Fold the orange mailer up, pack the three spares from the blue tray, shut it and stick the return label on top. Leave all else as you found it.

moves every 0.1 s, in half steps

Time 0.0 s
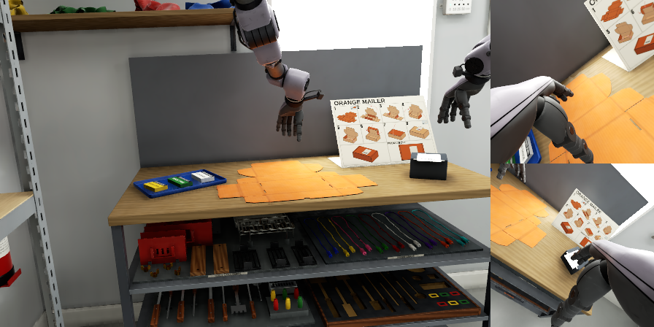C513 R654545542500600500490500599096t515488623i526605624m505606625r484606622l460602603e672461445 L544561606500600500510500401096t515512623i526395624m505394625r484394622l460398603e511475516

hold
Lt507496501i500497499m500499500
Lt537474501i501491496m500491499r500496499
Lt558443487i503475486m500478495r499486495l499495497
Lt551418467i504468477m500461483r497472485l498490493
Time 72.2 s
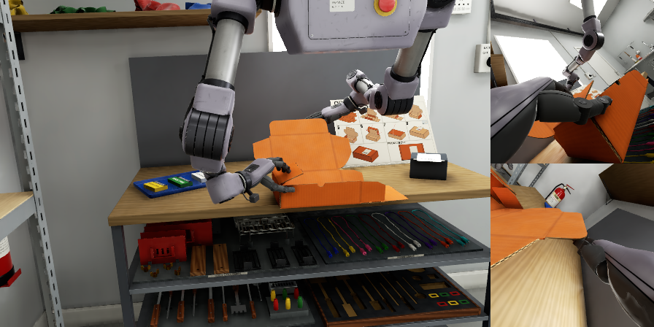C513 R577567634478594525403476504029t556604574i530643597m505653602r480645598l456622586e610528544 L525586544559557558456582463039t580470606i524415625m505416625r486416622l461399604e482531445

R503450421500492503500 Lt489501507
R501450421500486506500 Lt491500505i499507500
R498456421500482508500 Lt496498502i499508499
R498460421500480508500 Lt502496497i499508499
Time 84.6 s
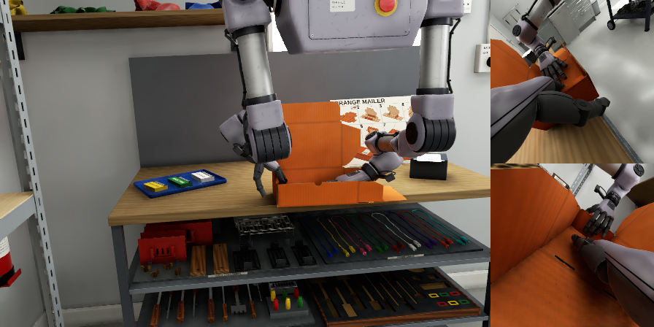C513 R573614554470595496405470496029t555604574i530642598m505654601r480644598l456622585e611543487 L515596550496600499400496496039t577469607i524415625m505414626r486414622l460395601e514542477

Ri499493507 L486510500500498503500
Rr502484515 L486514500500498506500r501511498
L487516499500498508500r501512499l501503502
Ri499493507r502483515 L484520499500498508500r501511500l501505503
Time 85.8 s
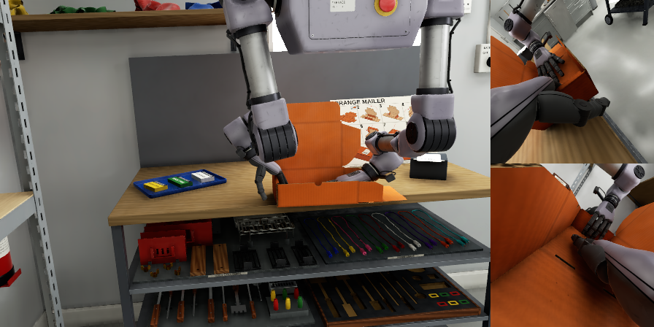C513 R574614554470595497405470496030t555604574i530643597m505654601r480645597l456622585e611543487 L515599551492600501400492497037t577469607i524416625m505416625r486416622l461399604e517541477

Ri499494506r502484515 Lr500499498
L480518495
L483522495
Rr502483515 L483526495r500501501l500501501
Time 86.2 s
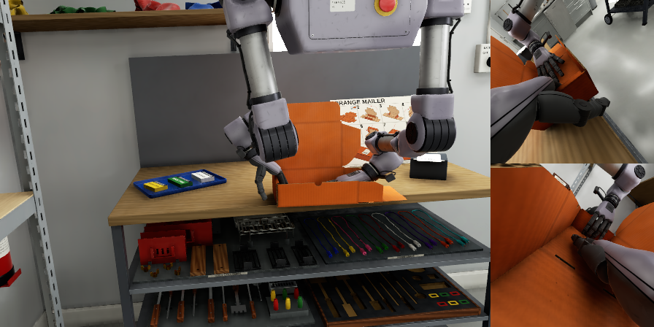C513 R574614554470595497405470496029t555604574i530643597m505654601r480645597l456622585e611543487 L515599551491600501400491497037t577469607i524417625m505417625r486415620l460399604e517541477

hold
Rm500471523 Ll500499500
Lr500500501
Ll500501501
Ll501503502
hold
L483522495497496506500l501504502
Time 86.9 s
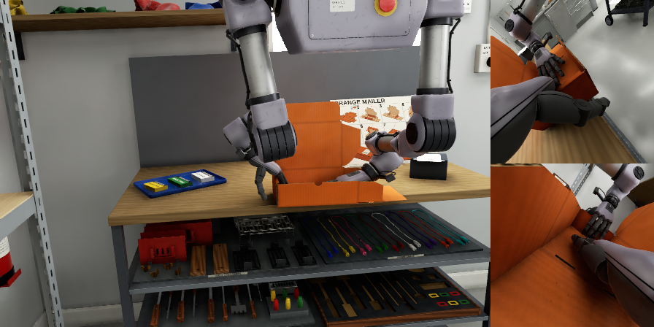C513 R574614554470595497405470496029t555604574i530643597m505654601r480645597l456622585e611543487 L515599551493600501400493497037t577469607i524417624m505417625r486415622l460397603e517541477

L489512495497496503500l501505503
L497500494496496499500l501505503
L505492494497496494500l501505503
L515488495498496490500l501504502
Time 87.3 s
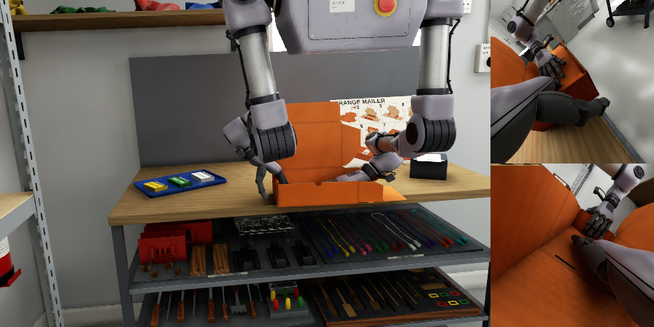C513 R574614554470595497405470496029t555604574i530643597m505654601r480645598l456622585e612543487 L516598550495600500400495496034t577469607i524420625m505420625r486415622l461402605e517542477

Rm500471523 L530498495500498486500l500499500
L540518496500498486500l499495497
Rm500471522r502484514 L528532496l499495497
L513536498501500496500
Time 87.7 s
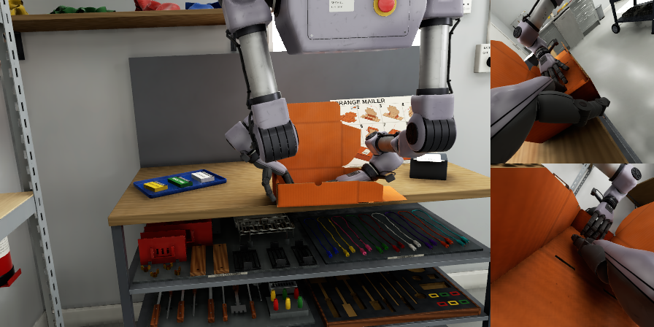C513 R573614554470595497405470496029t555604574i530643598m505654602r480644598l456622585e612543487 L522600550503600500400503495029t577469607i523424624m505425624r486415622l461402605e518541476

L501528499
Ri499496505m500471522 L500528497
Rr502485513
Ri499496504
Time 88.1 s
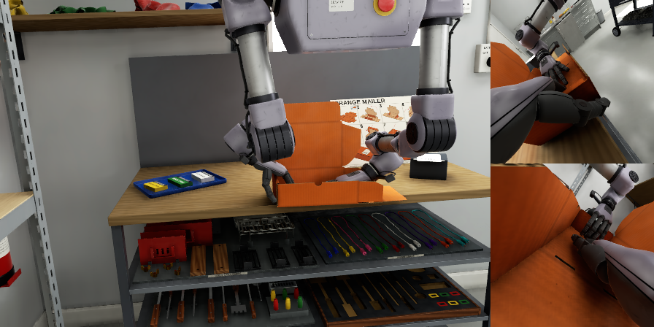C513 R573614554469595497405469496029t555604574i530643598m505653602r480644598l456622585e612542487 L523600550506600500400506495029t577469607i523425623m505427623r486415622l461401605e516541476

R517524491i499495505 Lt499500501
R518500492m500472522
R524474492i500496503
R553462490497508480500i500498502
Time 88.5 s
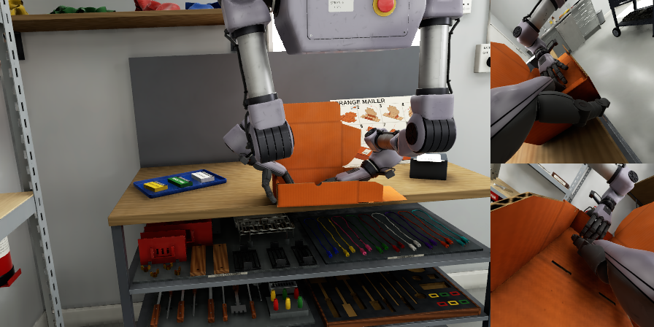C513 R574610554473596496404473497023t555604574i530638602m505646610r481636605l456622585e612542485 L523600550507600500400507496029t577470608i523424623m505426623r486415622l461401605e516542476

R583460488501510484500i500504496m500480514r501490508 Lt500500499
R600460487504510490500i501505495m500488507r500502498
R596460489504510493500m500493503r499511491
R597466490503512494500m500513491r499513489 Lt501499500
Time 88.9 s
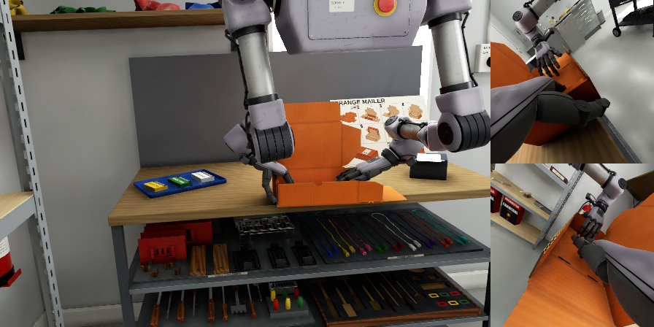C513 R593602552479598500402479504016t556604574i530643598m505627622r481633608l456622585e630539477 L523600550507600500400507495029t577470607i523425623m505427623r486415622l461401605e516542476

R599478492501512493500m500523484r499510491 Lt501499500
R602488494500512492500m500522483r499506494
R600494496500514492500m500512488
R598498501500516492500m500504494
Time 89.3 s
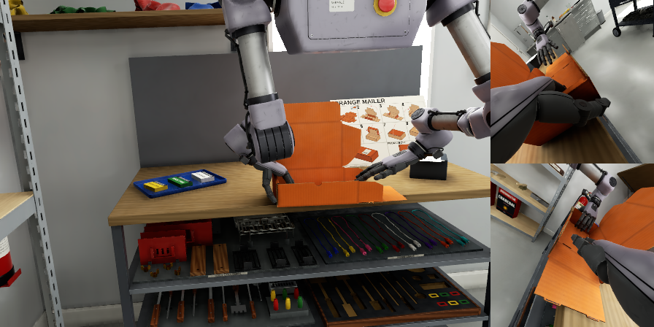C513 R613599551484599502402484513027t556604574i530643597m505649607r480644598l456622585e654529474 L523600550507600500400507495028t577470607i523425623m505427623r486415622l461401605e516541476

R591500512498518493500r500501499
R574502532500518494500
R555504549500518494500
R529506566498518496500 Lt499500500
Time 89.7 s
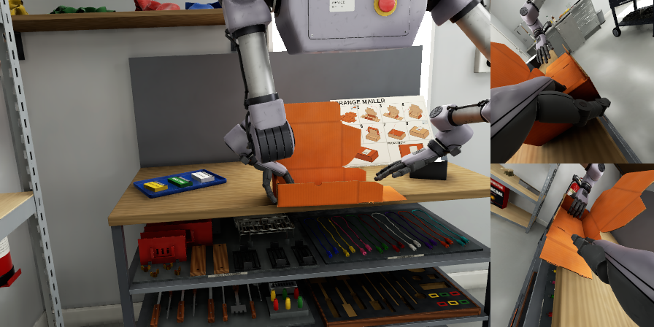C513 R630599557488599503404488526027t556604574i530643597m505650606r480645597l456622585e667521479 L523600550507600500400507495028t577470607i523426623m505427623r486415622l461401605e516541476

R508506579500516497500
R481504584501516496500
R458504573500516494500
R439510541498510496500
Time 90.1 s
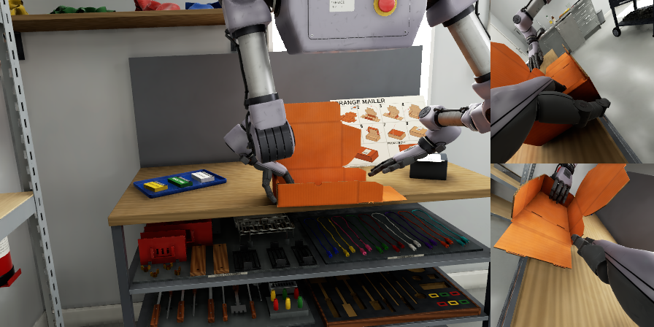C513 R627600574491600503408491538027t556604574i530643597m505650606r480645597l456622585e656531488 L523600550506600500400506495029t577470607i523426623m505427623r486415622l461401605e516541476

R431512509 Lt500499500
R454510470501494501500
R486506442503486503500
R492502429507486501500
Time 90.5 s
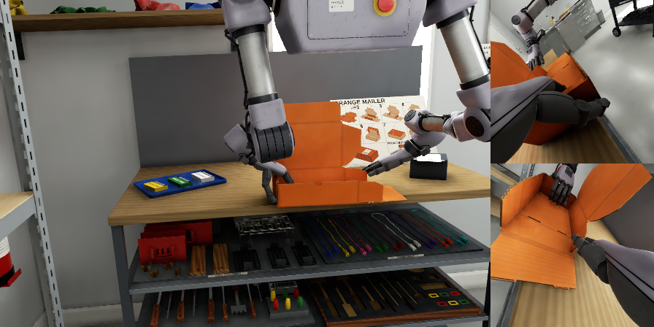C513 R617602570491600504407490535027t556604574i530643597m505650606r480645597l456622585e647535485 L523600550507600500400507495028t577470607i523425623m505427623r486415622l461401605e516541476

R475500433511488503500
R457498435516492504500
R446496441518500501500 Lt501500499
R433496445520510502500
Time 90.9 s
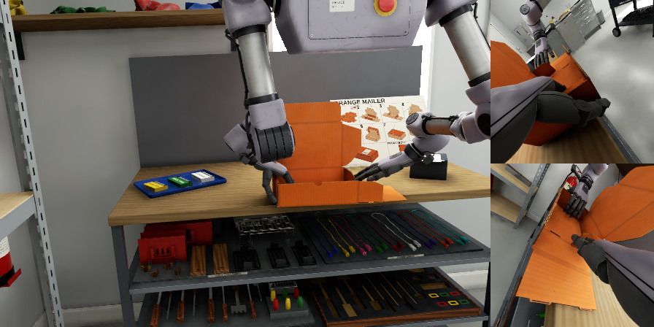C513 R609602557490598514405486529027t556604574i530643597m505650606r480645597l456622585e643533469 L523600550507600500400507496028t577470607i523426623m505428623r486415622l461400604e516541477

R425498457520518502500 Lt501499499
R429500474523524502500m500504495 Lt500499500
R435502493524526501500m500504494
R445508511524526501500m500505493 Lt499500501
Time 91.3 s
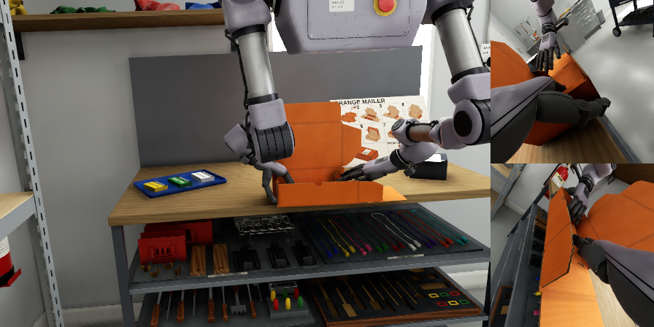C513 R594601551492595531411479541027t556604574i530643597m505650607r480645597l456622585e621531454 L523600550507600500400507495028t578470607i523425623m505427623r486415622l461400604e516541477

R453512521524524504500m500505493
R474510516514514502500m500500499 Lt498500501
R496502504 Lt499500500
R518494492489492500500
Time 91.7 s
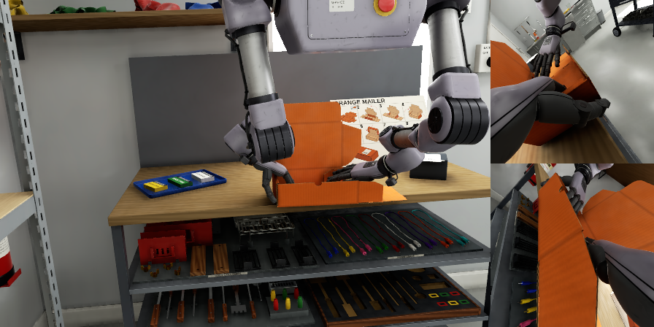C513 R587603555495590542417473549027t556604574i530643597m505650606r480644598l456622585e609531452 L523600550507600500400507495029t576470607i523425623m505427623r486415622l461400604e516541476

R536488482477482501500m500505494 Lt501499499
R545486479472480501500
R543486478470480502500m500505494
R540486480470480502500
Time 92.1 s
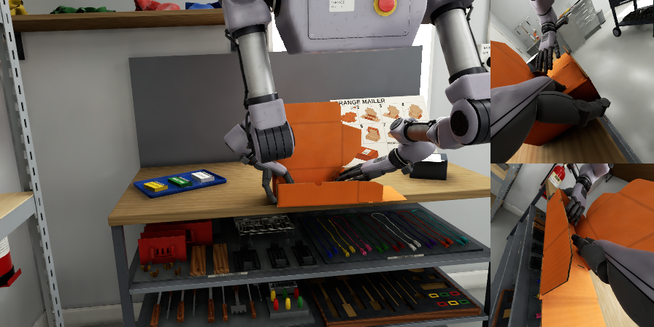C513 R595600550489597524411480541028t556604574i530643597m505651606r480645598l456622585e624532455 L523600550507600500400507495029t577470607i523425623m505427623r486415622l461400604e516541476

R543484480472480501500m500499500
R550476479476480499500
R557464477483484500500m500504495
R566452477492486500500
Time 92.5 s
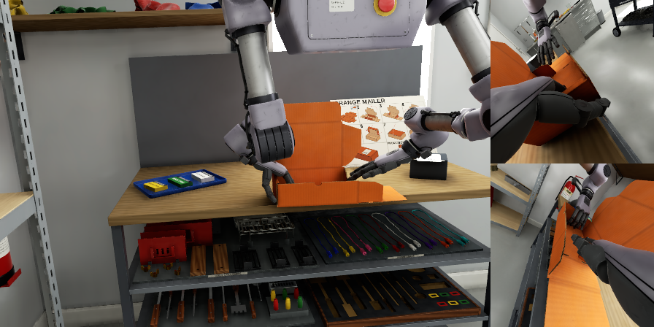C513 R605595545487599506406486531026t556604574i530643597m505648609r480645598l456622585e645528460 L523600550507600500400507495029t577470607i523425623m505427623r486415622l461400604e516541476

R566446477497488500500
R543464483
hold
Rm500499500 Lt499499500
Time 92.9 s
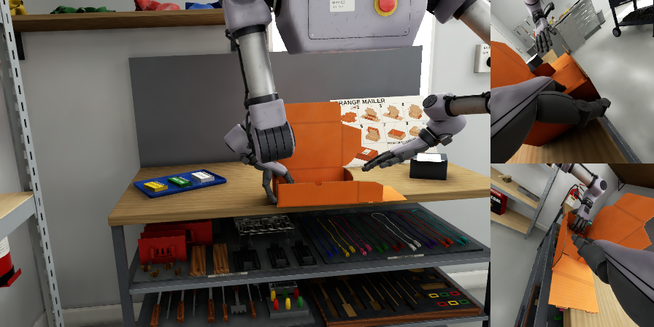C513 R614588541487599504404486526028t556604574i530643597m505651606r480645598l456622585e665516463 L523600550507600500400507496029t577470607i523426623m505427623r486415622l461399604e516541476

hold
R503500500
Rm500506493
R508502477500498500500
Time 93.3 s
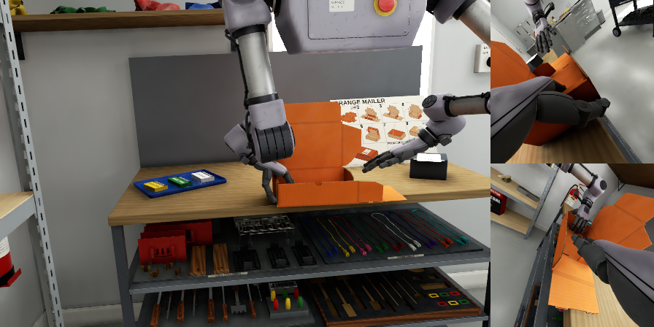C513 R614588541487599504405486526026t556604574i530643597m505647610r480645598l456622585e665516463 L523600550507600500400507495029t577470607i523426623m505427623r486415622l461399604e516541476

R517504436500496500500m500506493
R520510406500494500500
R517516398m500499500
R502532408500496500500
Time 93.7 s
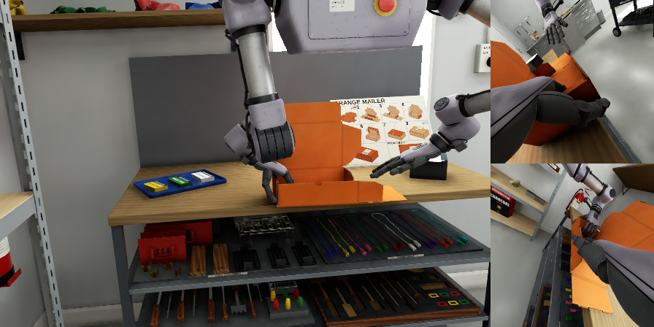C513 R617590525487599504404486523027t556604574i530643597m505650606r480645598l456622585e672504455 L523600550507600500400507495029t577470607i523426623m505427623r486415622l461399604e516541476

R483552416 Lt501500500
R472562448m500505493
R476564494499498501500
R493544545500492500500
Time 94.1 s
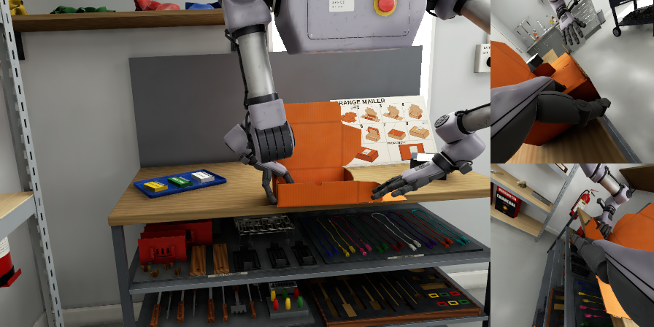C513 R612602514486599503403486522027t556604574i530643597m505649607r480645598l456622585e656511445 L523600550507600500400507495029t577471607i523425623m505427623r486415622l461399604e516541477

R507516583500484500500
R510498603499480499500
R502492609499480499500
R479494607500478500500 Lt499499500
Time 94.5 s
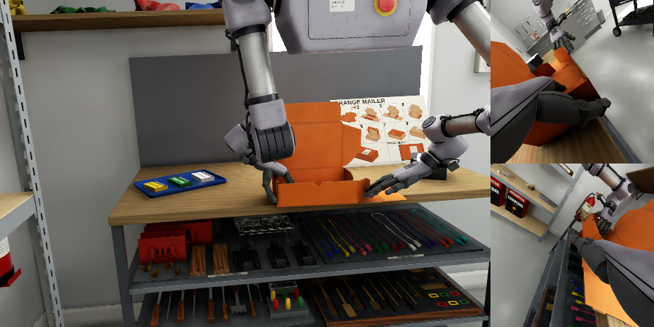C513 R613604533486599501401486509027t556604574i530643597m505650606r480644598l456622585e653524462 L523600550506600500400507495029t578471607i523426623m505428623r486415622l461399604e516541476

R456496599500474500500
R437498578499472499500
R427498557499468499500m500504494
R432498529500466500500m500505494
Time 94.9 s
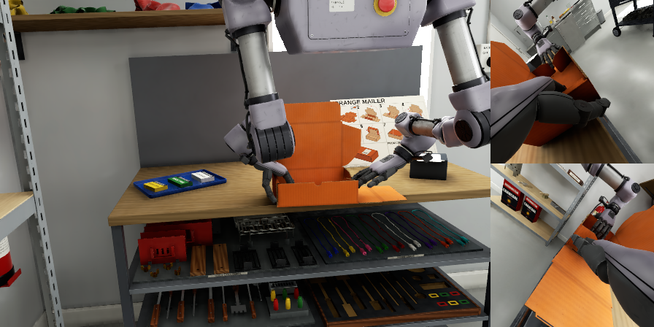C513 R601603550486599498402486487027t556604574i530642598m505650606r480645597l456621585e634539480 L523600550506600500400506495028t577470607i523426623m505428623r486415622l461399604e516541476

R441500507500464500500m500504495
R459500491499472499500m500499500
R480500492499486499500i500501499m500499500
R507480496499504499500
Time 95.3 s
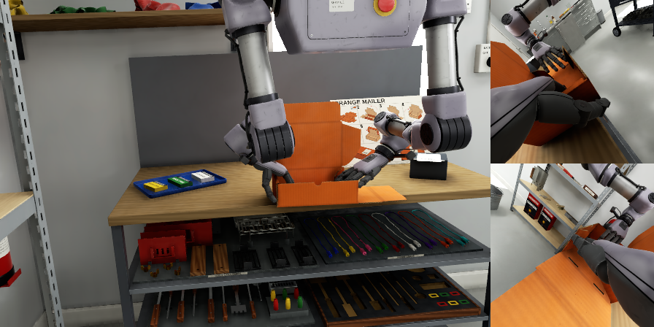C513 R592603551487599496406486468026t556604574i530643598m505648608r480645597l456621585e620542486 L523600550506600500400506495029t577470607i523425623m505427623r486415622l461399604e516541476

R528442499500520500500i500501499m500505494
R546426492500530500500i500501499
R564440478499534504500
R577460465500536508500
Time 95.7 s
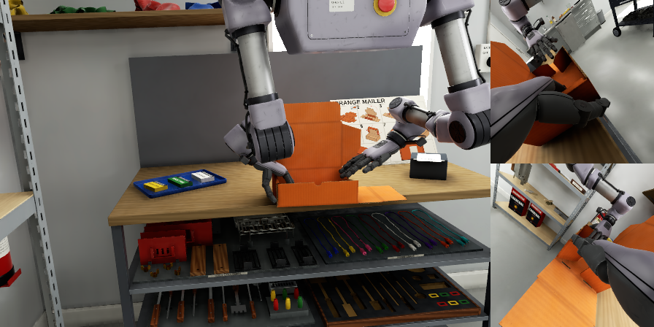C513 R600591549486599498402486486028t556604574i530644596m505650606r480645597l456622585e638537478 L523600550507600500400507495029t577470607i523425623m505427623r486415622l461399604e516541476

R585470459499536510500
R571488454500536511500i500499501
R554510443502536513500m500499500
R535532437505536513500
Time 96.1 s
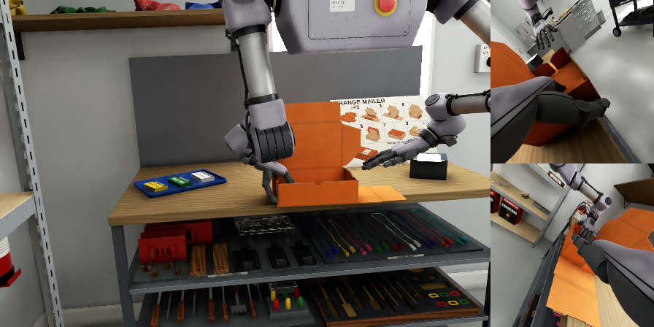C513 R614588540478598503403478512027t556604574i530643597m505650607r480645597l456622585e670514467 L523600550507600500400507495028t577470607i523426623m505428623r486415622l461399604e516541476

R525544433505536513500m500504495
R521548431503536511500m500506493 Lt501500500
R518550432503536511500
R514548433506534511500
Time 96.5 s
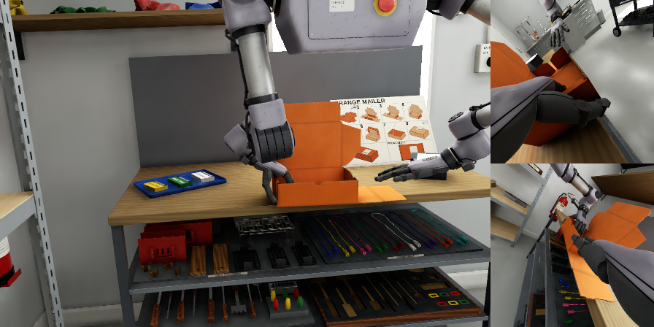C513 R618598526471595513412469537028t556604574i530643597m505650606r480645597l456622585e673504457 L523600550507600500400507495029t577470607i523426623m505427623r486415622l461399604e516541476

R512548435506534511500m500499500
R503552442506532514500 Lt499500500
R483556454510528518500
R465558464516526521500m500506493
